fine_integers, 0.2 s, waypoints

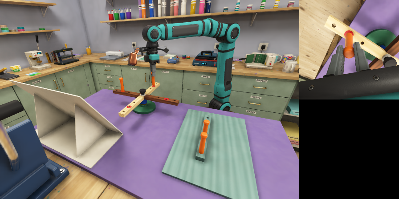R 573 -349 168, 0 0 -100, 60 80 0, 19. Camera 1284 119 440, -72 -51 -47, -56 83 -5
57307,-34898,16785,-9907,-29807,2,1933

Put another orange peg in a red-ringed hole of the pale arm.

57263,-34890,16144,-9908,-29815,4,1017
